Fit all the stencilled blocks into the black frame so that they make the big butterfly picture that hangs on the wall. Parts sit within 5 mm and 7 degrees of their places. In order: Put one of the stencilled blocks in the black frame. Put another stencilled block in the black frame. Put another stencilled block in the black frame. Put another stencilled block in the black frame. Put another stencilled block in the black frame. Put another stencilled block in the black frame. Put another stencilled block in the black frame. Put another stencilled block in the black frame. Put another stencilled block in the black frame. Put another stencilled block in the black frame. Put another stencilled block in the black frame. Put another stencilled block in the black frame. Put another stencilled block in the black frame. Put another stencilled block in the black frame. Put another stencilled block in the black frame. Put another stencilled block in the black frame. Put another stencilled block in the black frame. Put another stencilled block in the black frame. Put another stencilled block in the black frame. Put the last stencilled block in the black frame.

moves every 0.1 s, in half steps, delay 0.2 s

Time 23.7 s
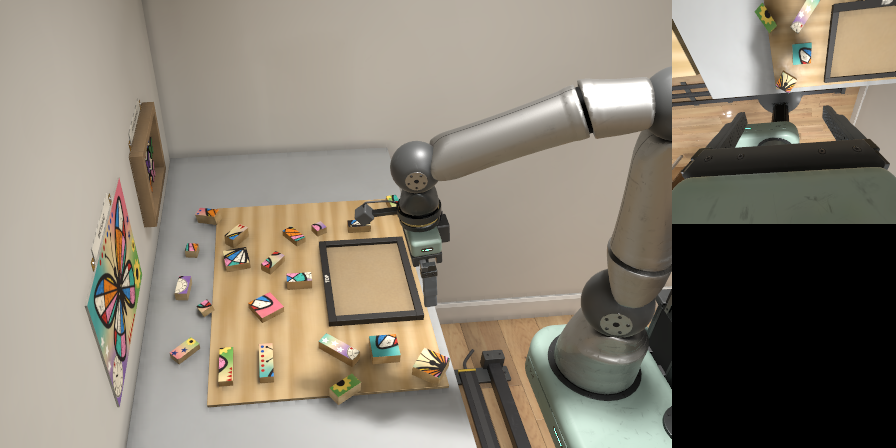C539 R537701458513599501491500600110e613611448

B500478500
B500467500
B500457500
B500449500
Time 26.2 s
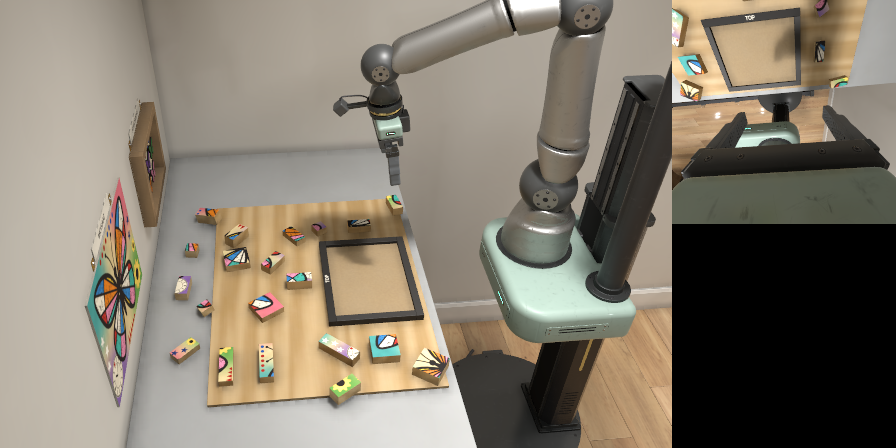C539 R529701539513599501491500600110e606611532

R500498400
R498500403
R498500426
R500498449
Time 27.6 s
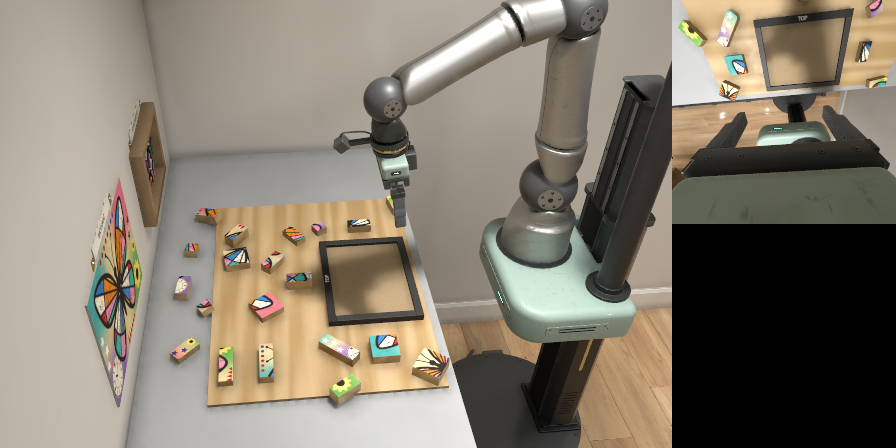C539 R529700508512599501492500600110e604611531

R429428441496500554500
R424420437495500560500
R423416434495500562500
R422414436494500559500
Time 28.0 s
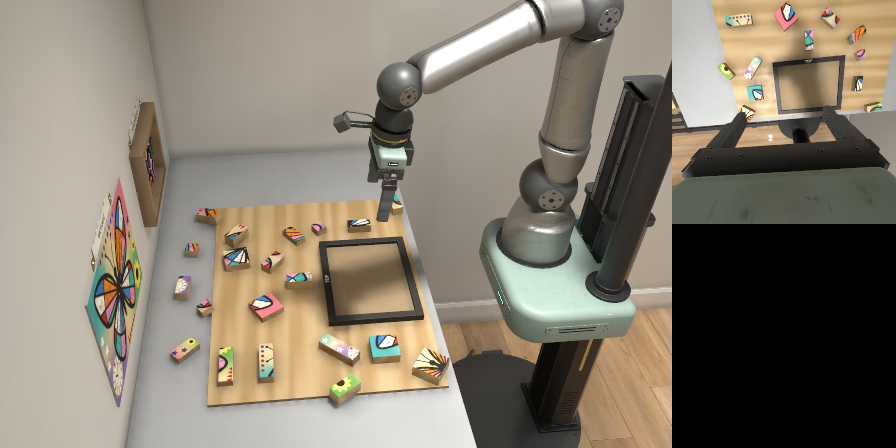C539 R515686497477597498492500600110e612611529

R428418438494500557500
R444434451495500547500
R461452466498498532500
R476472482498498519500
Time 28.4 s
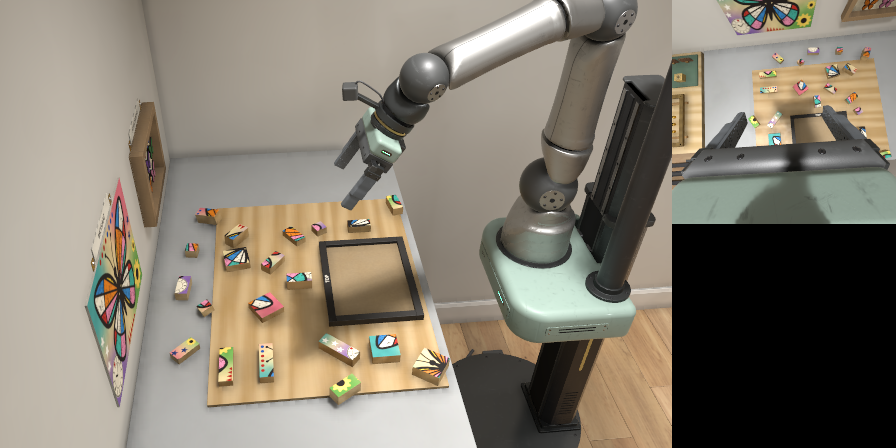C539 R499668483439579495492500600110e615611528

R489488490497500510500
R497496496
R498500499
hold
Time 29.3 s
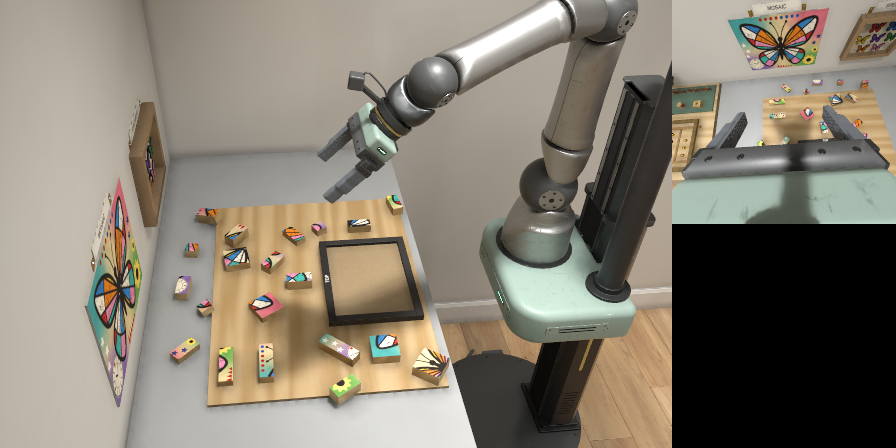C539 R494664480432573493490500600110e612611528

R445568553506488461500
R437574561506486456500
R438576563508486455500e365532535
R438574563510486456500
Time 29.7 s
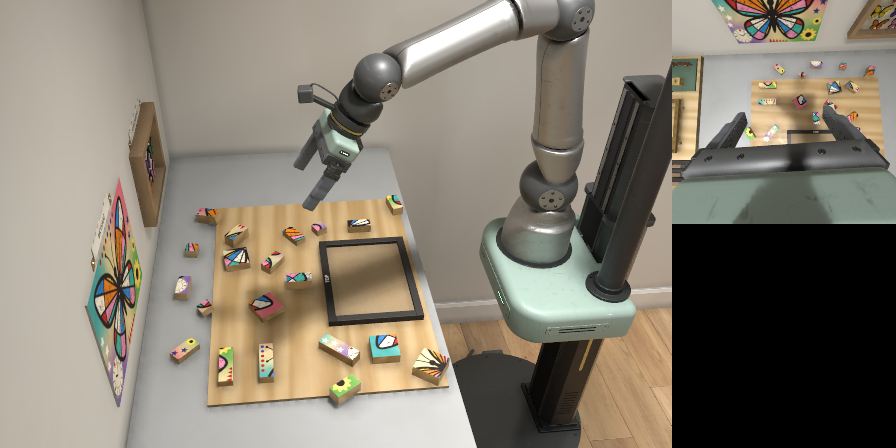C539 R482679492456589492481500598110e590613532

R438572563509488458500
R439572562511488459500
R444566560512488461500
R458552546510490469500
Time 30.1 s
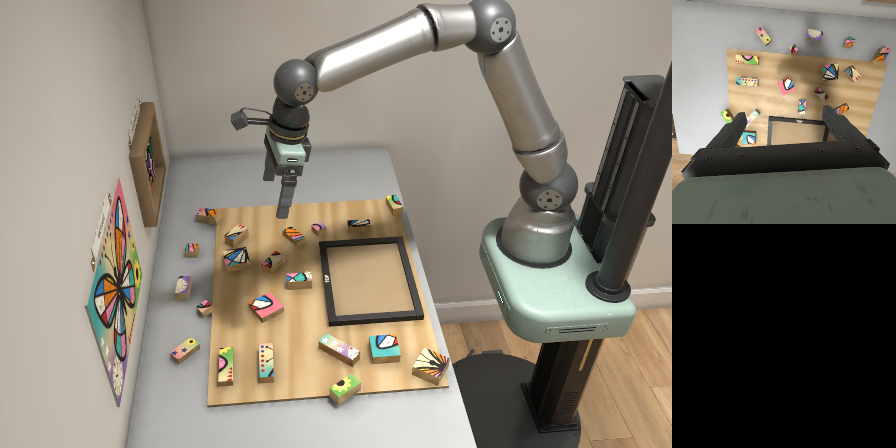C539 R468695506488599496472500596110e560626539

R472534531508494479500
R483518516505496489500
R492508507
R498502504503500499500
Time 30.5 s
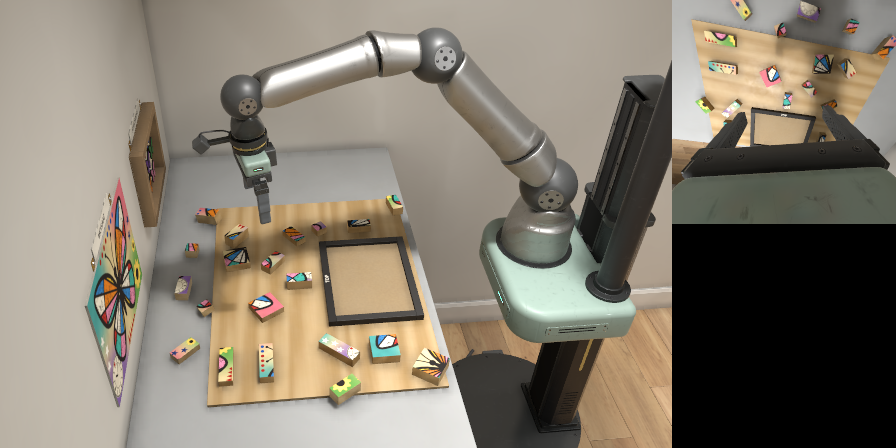C539 R461703513506600501466501594110e544638539

hold
R498500499500500500500
R500500500
hold
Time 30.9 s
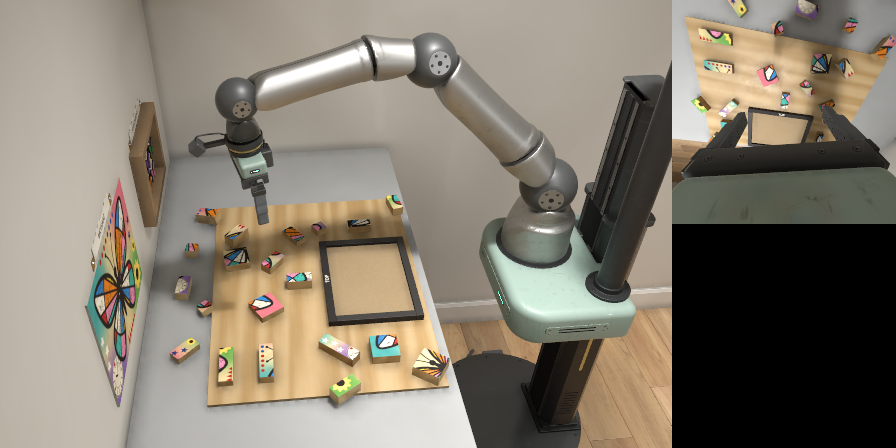C539 R461703514506600502466500594110e544639538

hold
hold
R499500511500516500500
R498500521500534500500
R496500531500548500500
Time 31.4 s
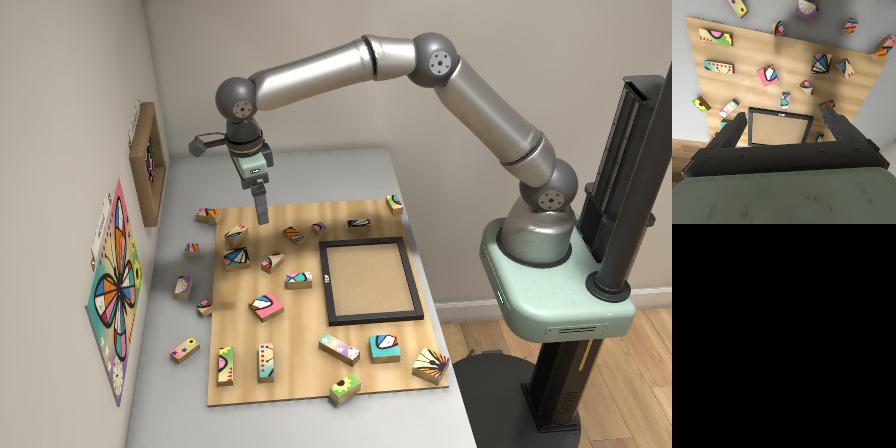C539 R461704514506600502467500595110e544639539

R496500536500554500500
R496498531500546500500
R498498521500534500500
R498500513500522500500
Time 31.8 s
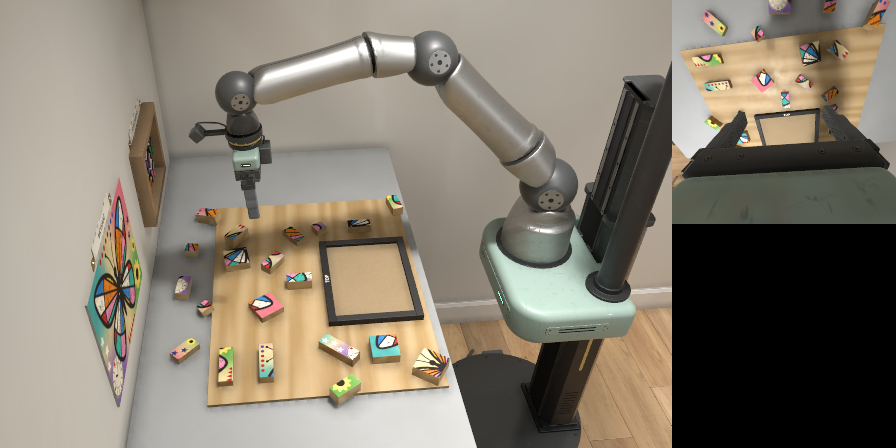C539 R460704521507600500503500600110e545638540

R501502507500512500500
hold
R500500500
hold
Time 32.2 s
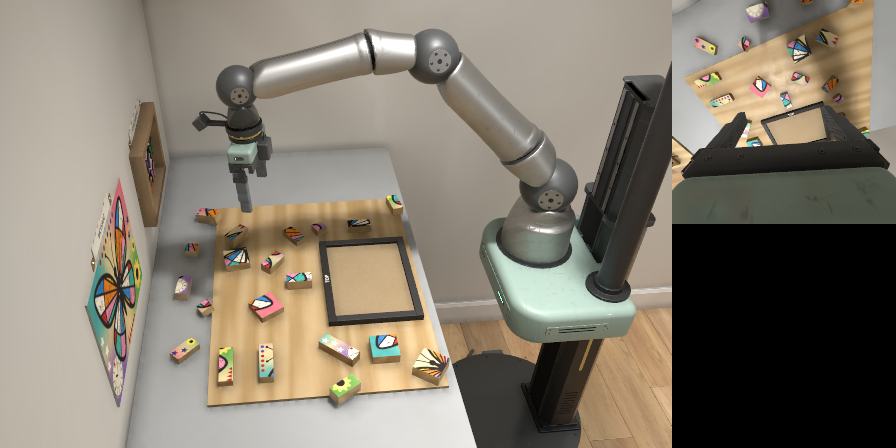C539 R460704523507600499518500598110e545638540

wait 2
B500496500
B500484500
B501470499
B501464499
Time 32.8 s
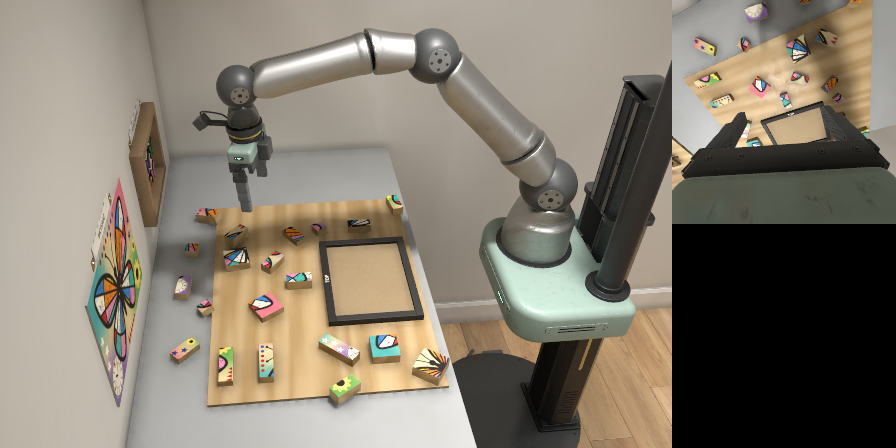C539 R460704525507600499517500598110e545638543

B500469500
B500484500
R499500497
hold
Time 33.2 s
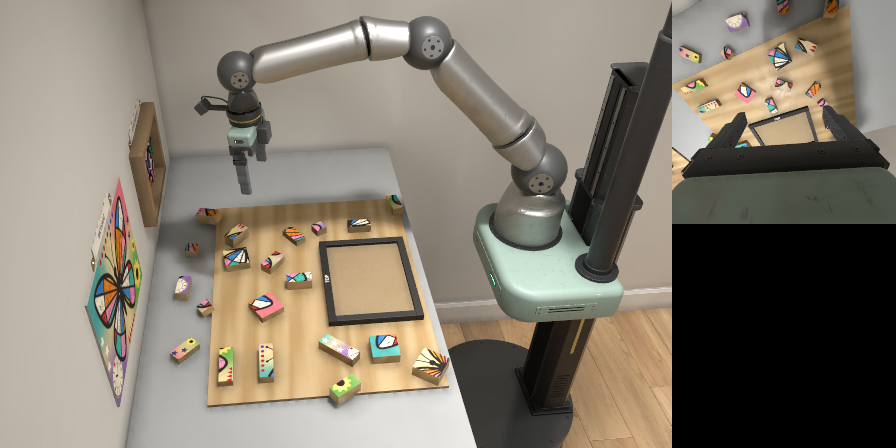C539 R458704539507600499518500598110e543638556

hold
hold
hold
hold
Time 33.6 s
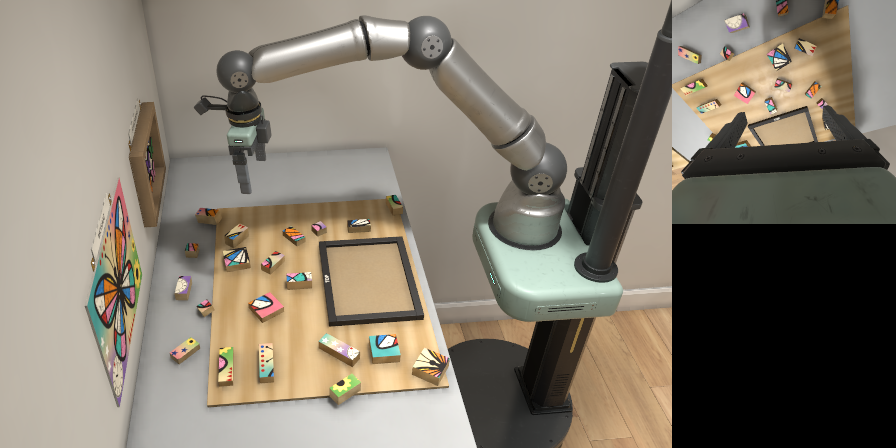C539 R458704538507600499518500598110e543638555

R500504500
R500516500e500516500
R500528500e500530500
R500538500e500538500
R500546500e500540500
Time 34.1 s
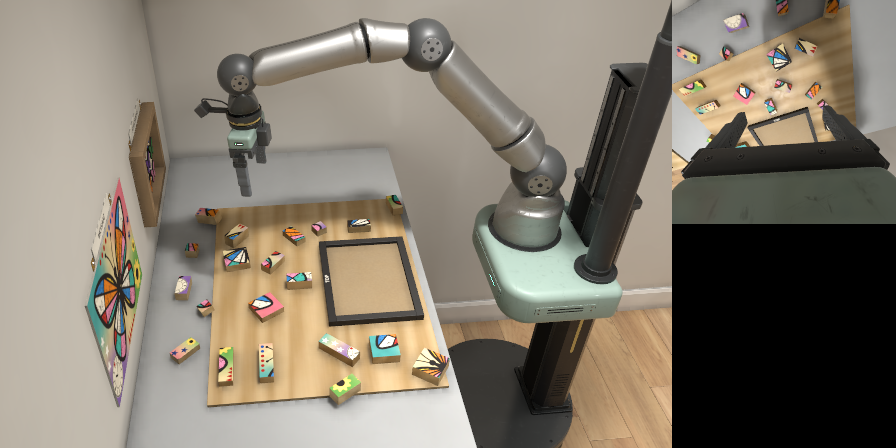C539 R458707538507600499518500598110e543641555

R500550500e500542500
R500544500e500542500
R500542500e500542500
R500542500e500542500
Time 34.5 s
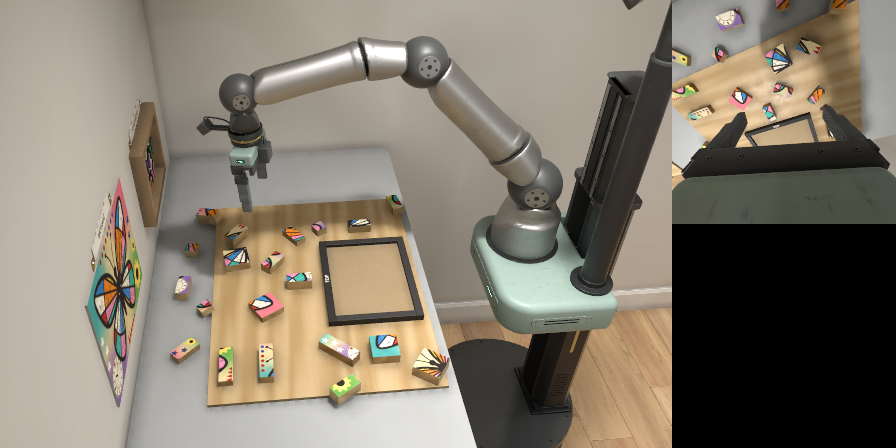C539 R458717538507600499518500598110e543650555

R500542500e500542500
R500540500e500542500
R500540500e500540500
R500540500e500540500
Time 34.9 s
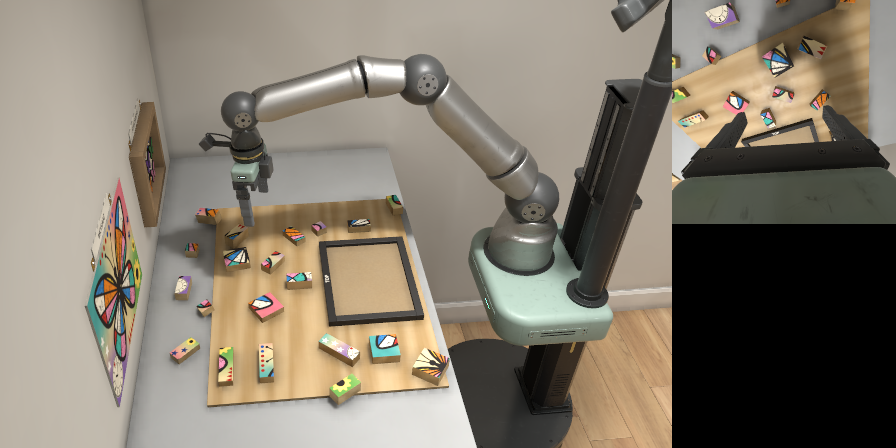C539 R458727538507600499518500598110e543660555

R500538500e500540500
R500540500e500540500
R500538500e500540500
R500540500e500540500
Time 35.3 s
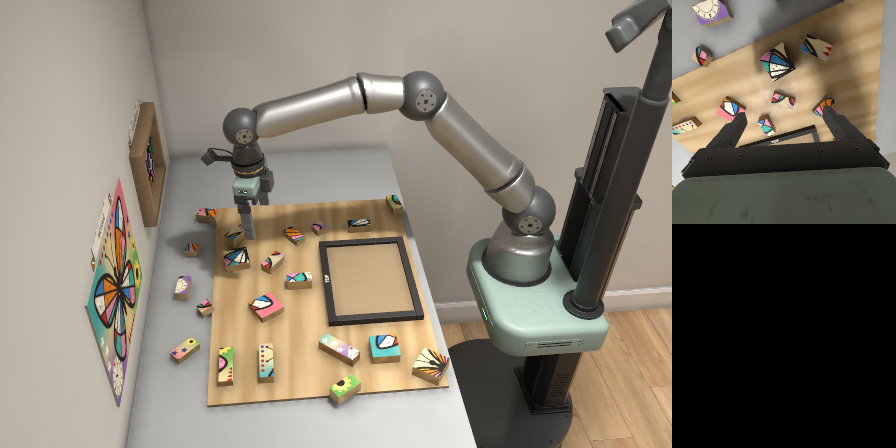C539 R458736538507600499518500598110e543669555

R500538500e500540500
R500530500e502538501
R500518500e503530499
R500508500
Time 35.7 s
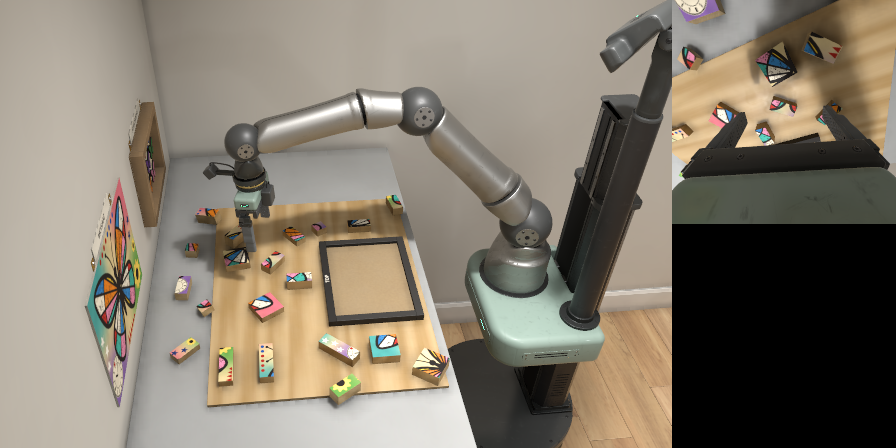C539 R458744538507600499518500598110e543677555

R500502500
hold
hold
hold
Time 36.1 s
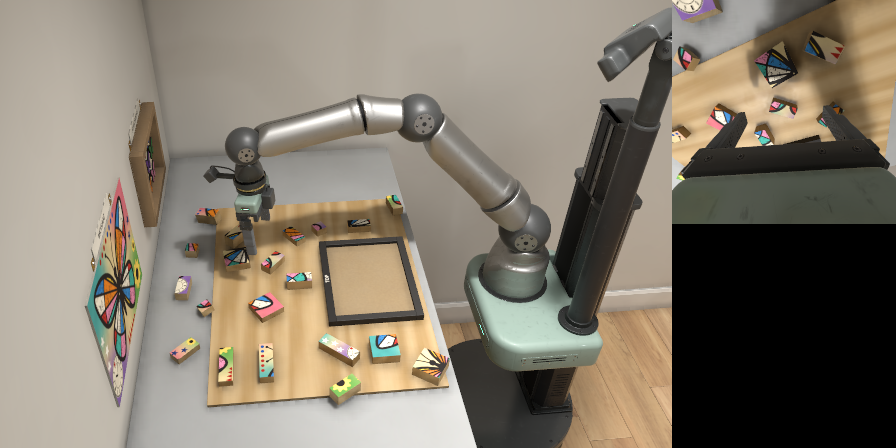C539 R458745538507600499518500598110e543679555

R478484490500498504460
R451468476502496510460
R419474461504494520472
R394488449504490529500
R381502442503486535500
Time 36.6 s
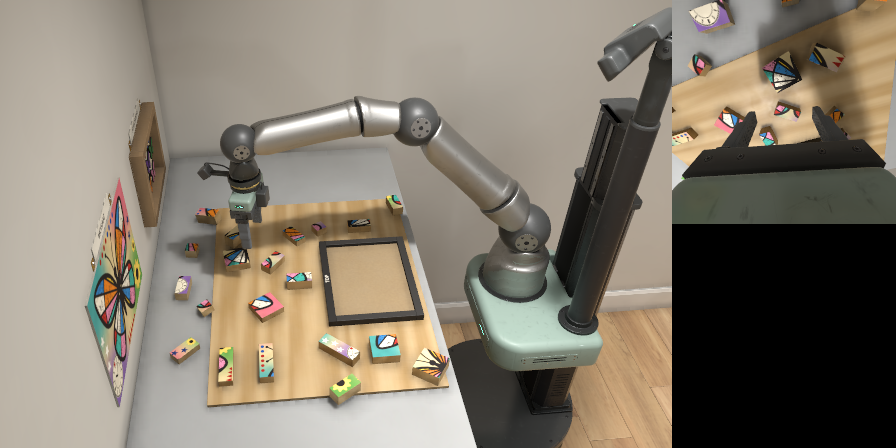C539 R451740535501600500516500599070e538685551

R381514442503486539500
R396542449504488538500
R414566458502490532500
R446568474500492522500
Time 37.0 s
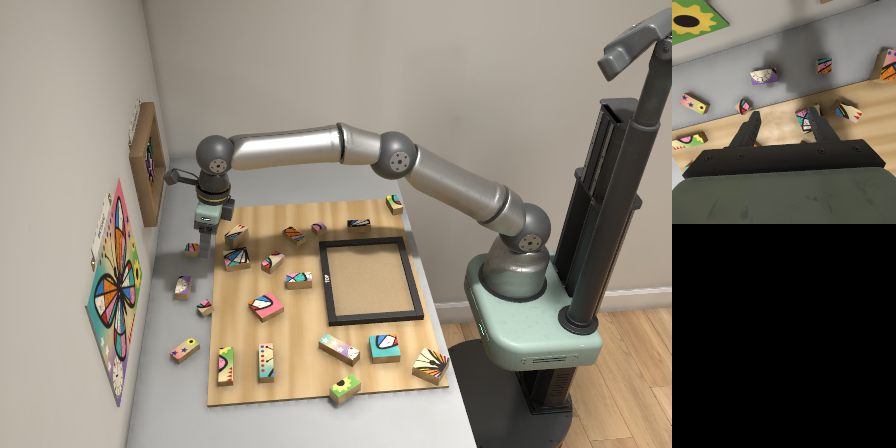C539 R426742523475597502506500600067e527700540

R477556489500496513500
R494534499
R497518501
hold
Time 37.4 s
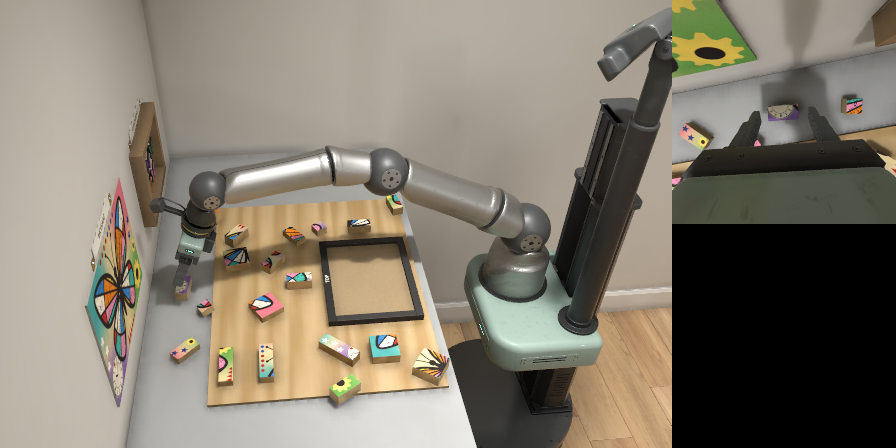C539 R417755518462593501502499600067e526701540

R500502500
hold
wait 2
R502514496
R503526495
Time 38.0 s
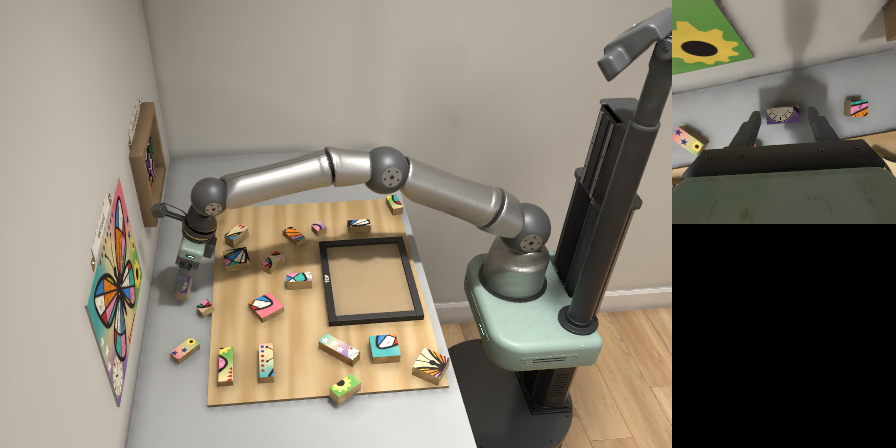C539 R416756518462592501502500600067e526701540

R500530496
R501528498
R500520500
R500510500
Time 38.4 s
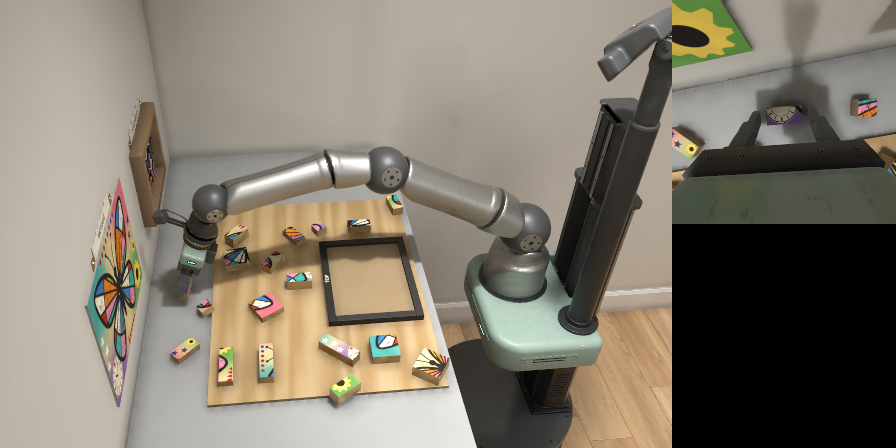C539 R416761518462593501502500600067e526702540

hold
hold
R500500500500500500481
hold
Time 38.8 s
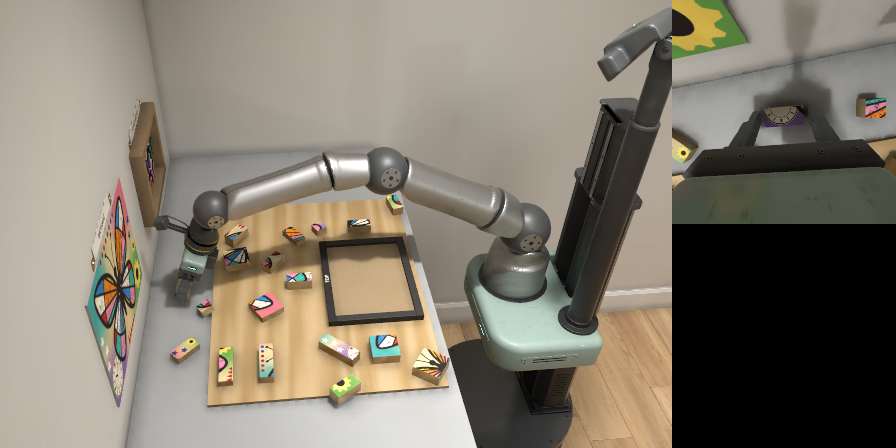C539 R417764517462593501502500600067e526702540

hold
hold
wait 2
R500488500
R503472499
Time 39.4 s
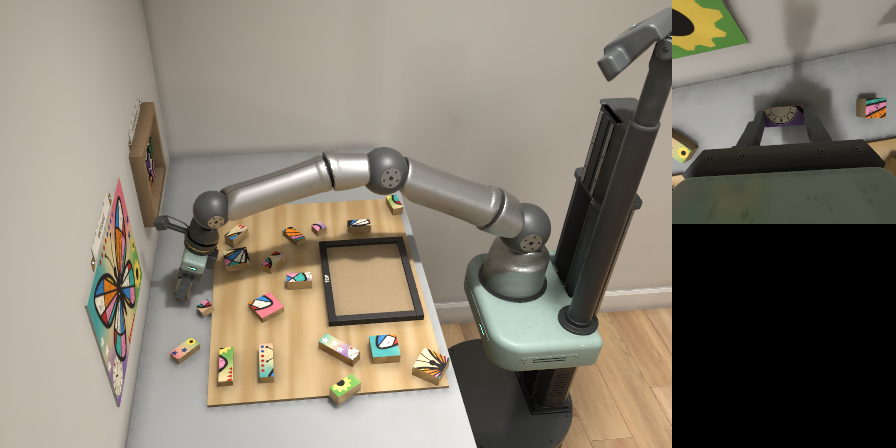C539 R417764517462593501502500600054e526702540

R516454499500498500500
R533444496
R565450494e552420521
R595466488500498500500
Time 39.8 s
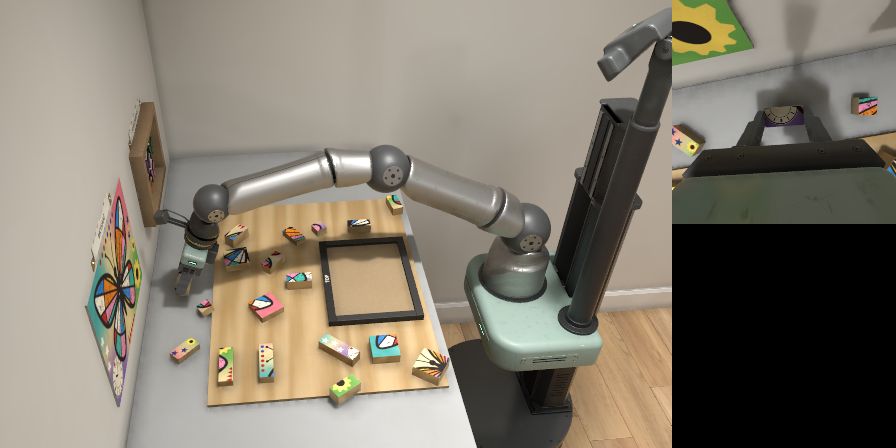C539 R419756517462592501501500600054e530696541

R611480487
R615494487499498497500
R614502489499498497500
R617502488501498498500
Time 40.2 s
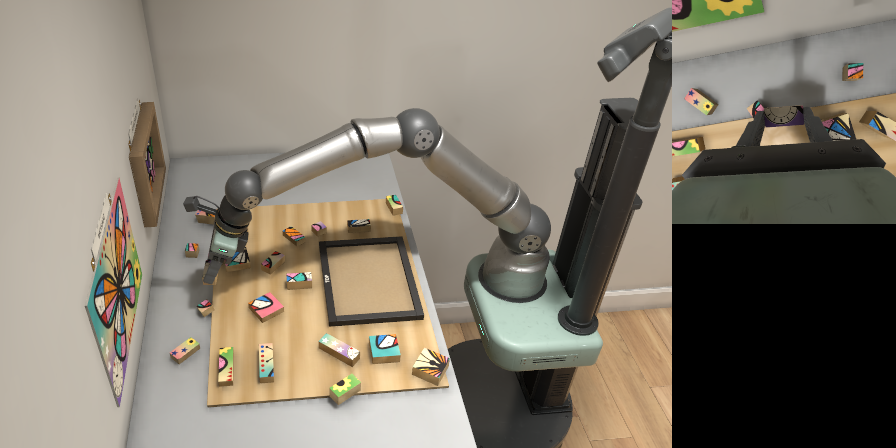C539 R440750514461592500500500600054e548675545

R616502485501496498500
R615502487
R614502489501496498500
R613502486
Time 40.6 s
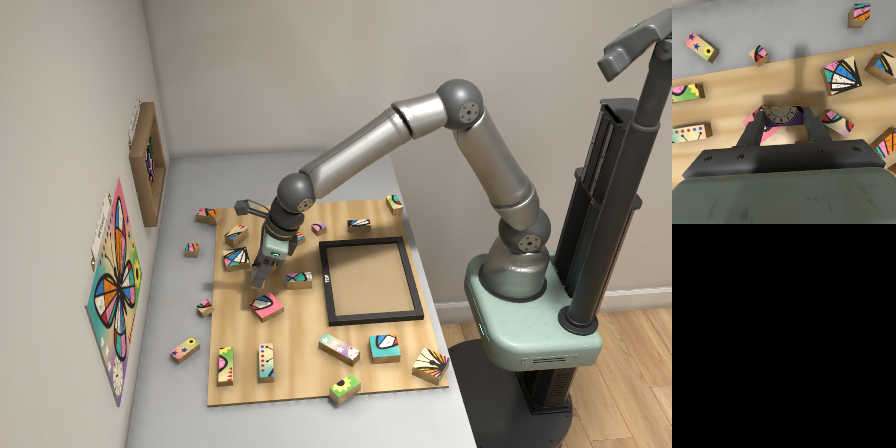C539 R465750512461592499498500600054e568662545

R613502486499496497500
R615502487
R615500487500498500500
R613500486500498500500
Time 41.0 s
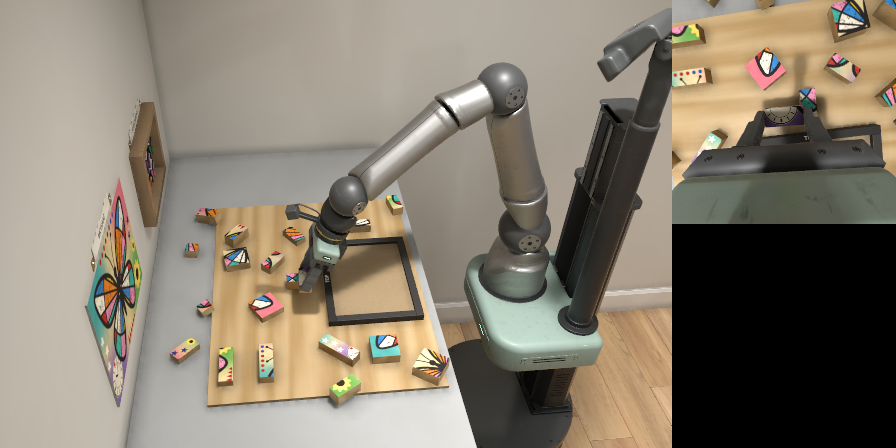C539 R490750509462592498495500600054e589654544

R613500486501496498500
R613502488
R611508487
R604514486
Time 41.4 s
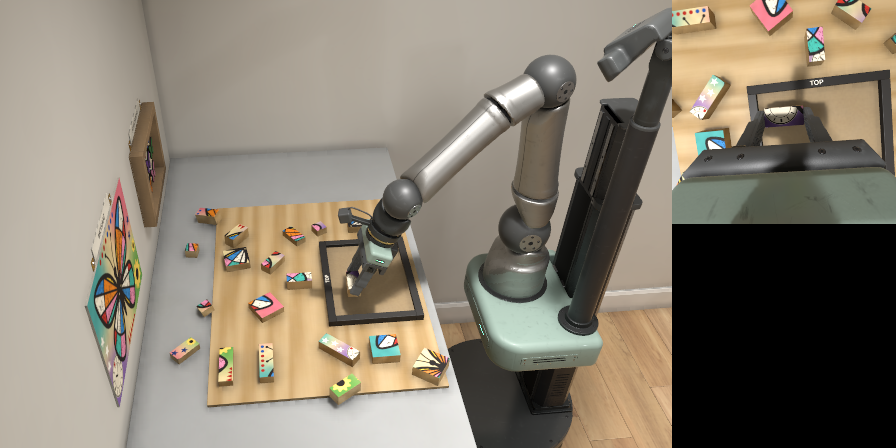C539 R516750506461592497493500600054e611652544

R576520490500498500500
R547524494
R521520497
R508512497
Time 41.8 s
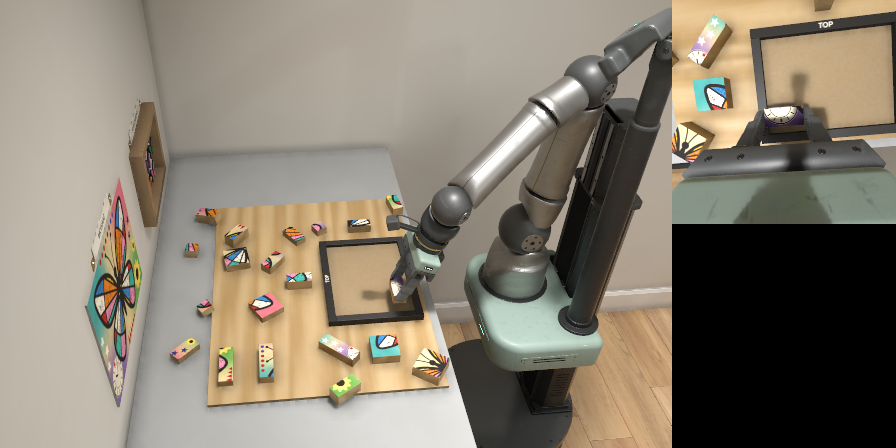C539 R535754504461592497492500600054e625653545

hold
R500502500
hold
hold
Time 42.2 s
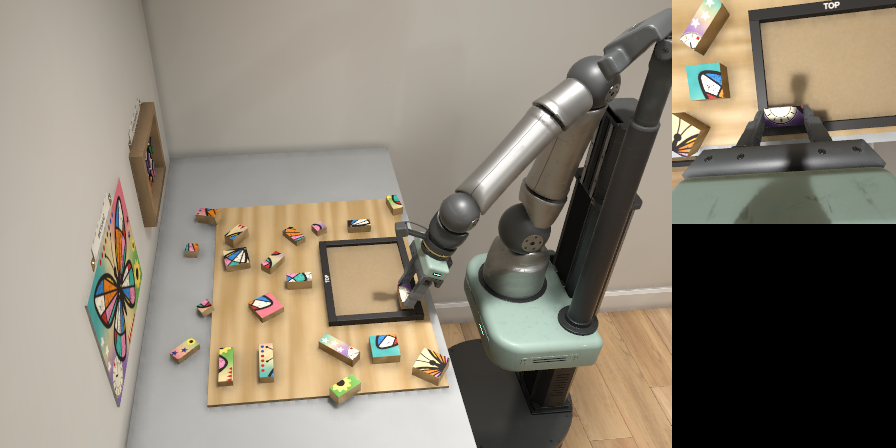C539 R537756503461592497492500600054e625653545

hold
R499502502
R500504504500498500500
R500506504
R500508500
R500510500
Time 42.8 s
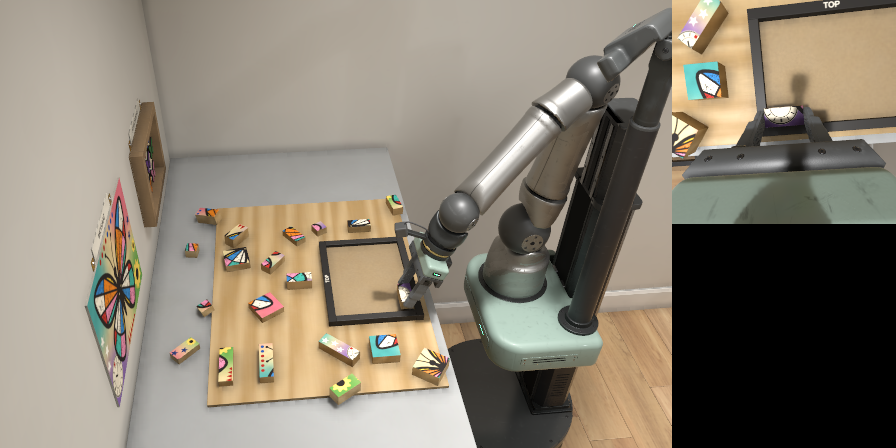C539 R537757504461592497491500600054e625653545

R503510499
R505508498
R505506498
hold
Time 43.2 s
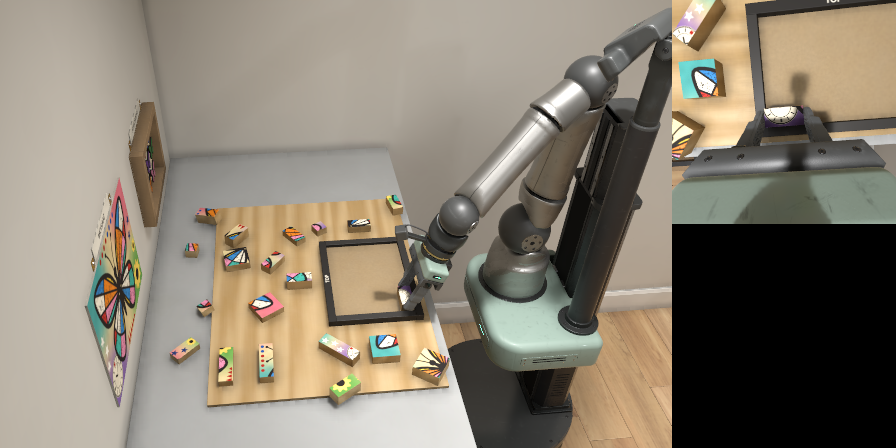C539 R538759504461592497491500600054e624653545

hold
hold
R500502500500500500510
R500502500500500500508
R500500500
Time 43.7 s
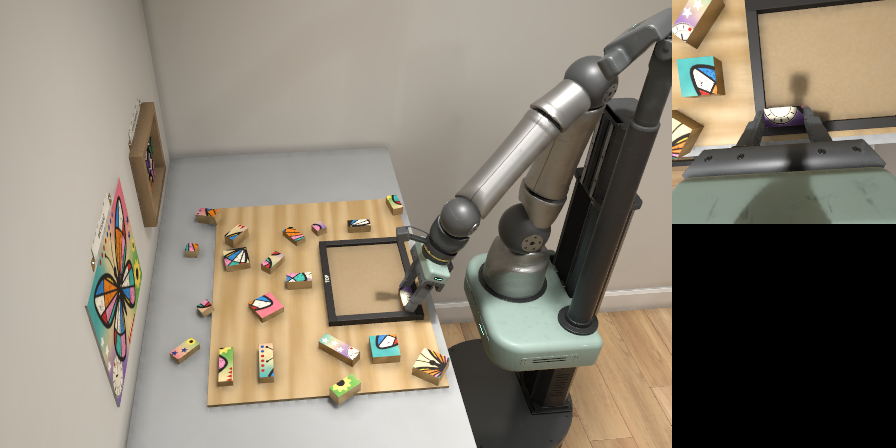C539 R538759504461592497491500600056e623653545

hold
hold
hold
R500484500
R497468496499502497478
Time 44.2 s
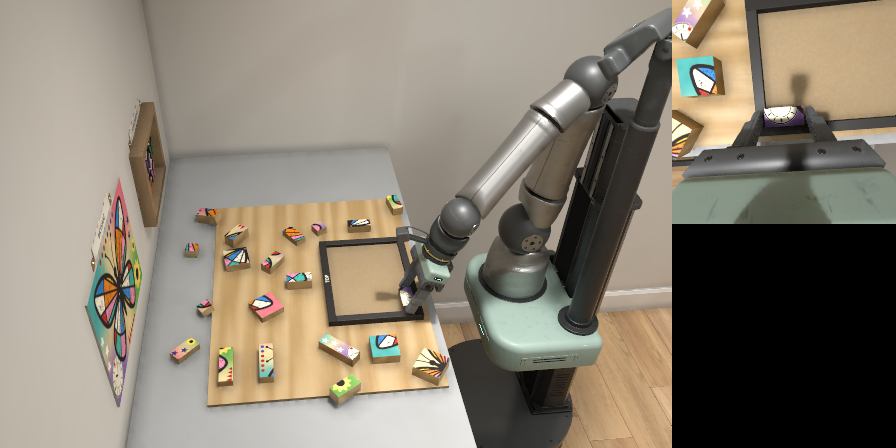C539 R538760504461592497491500600062e623653545

R484460483501508494500
R460462467501518489500
R439474448500534482500
R424488432498546477500
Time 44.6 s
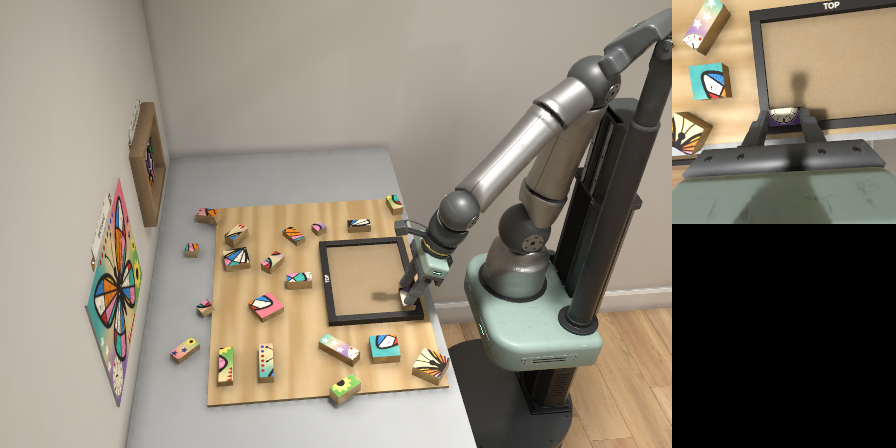C539 R535753501464593499495500600040e620653544

R418498427493554472500
R420500426492558471500
R419506423490554475500
R420512426488546479500
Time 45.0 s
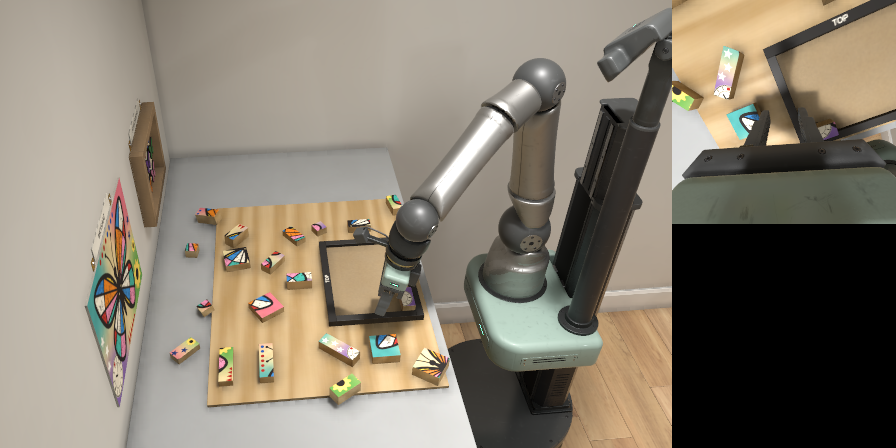C539 R519750487484599505531500595040e584656540

R436518440489532486500e403548475
R456524459493518492500e437536483
R479520479496508498500e469520490
R492512494
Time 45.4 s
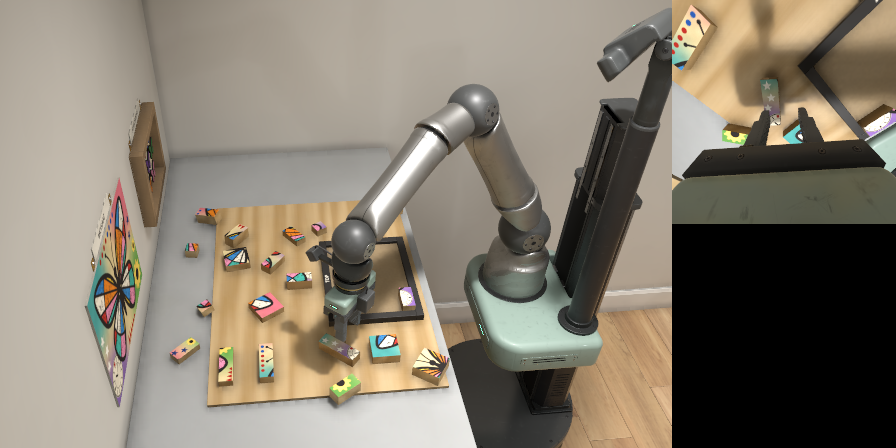C539 R504753472499600501558499581040e561666534

R498504499
hold
hold
hold
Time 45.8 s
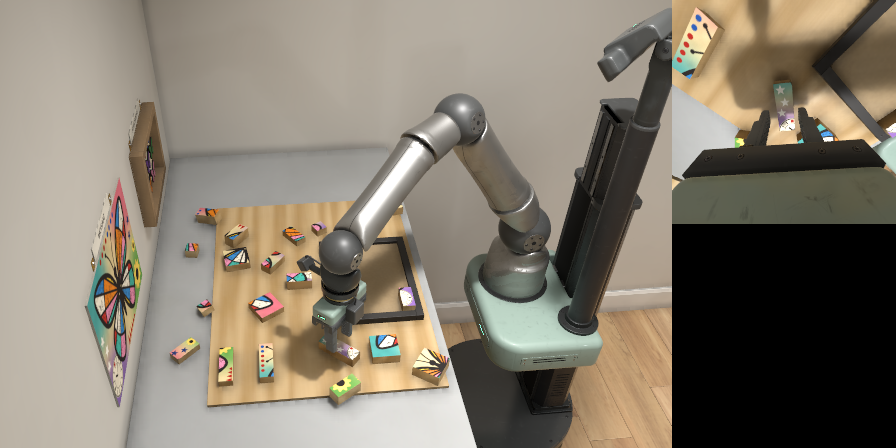C539 R502756471500600500560500580040e560667534

hold
R502512501500498500500
R502522501
R501526503500498500500
R500524500
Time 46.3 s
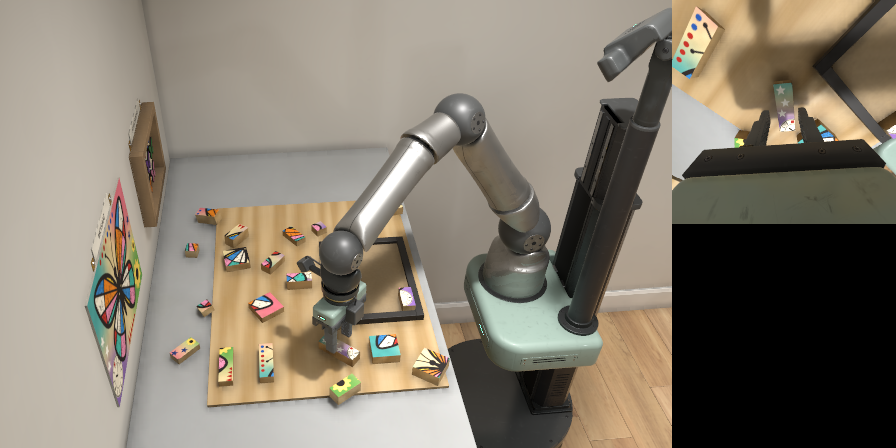C539 R502757471500600500559500580040e559668533

R500516500
R500508500
hold
hold
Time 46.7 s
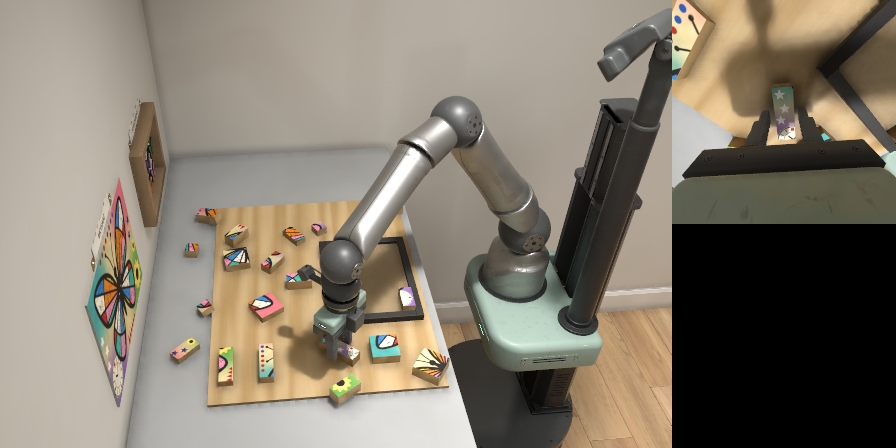C539 R502762471500600500559500581040e558668533

R500500500500500500480
hold
hold
hold
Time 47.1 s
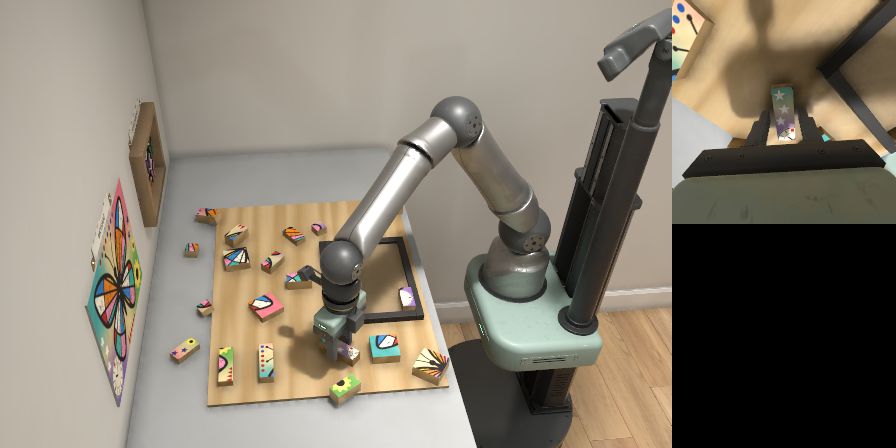C539 R502762471500600500559500581026e558669533

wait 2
R500488500
R500476500
R500470500
R503468504500498500500
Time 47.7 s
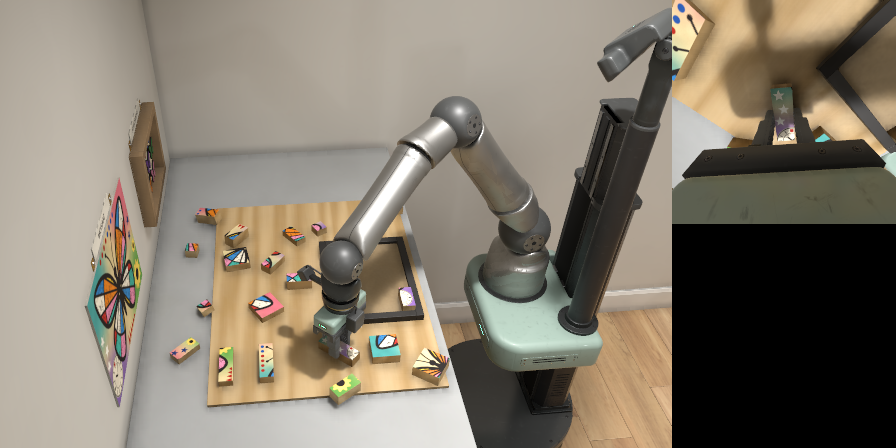C539 R502760471499600500559500581026e559668533

R514458518500488500500
R529450536500474500500
R547460558500454500500
R560480573501438498500
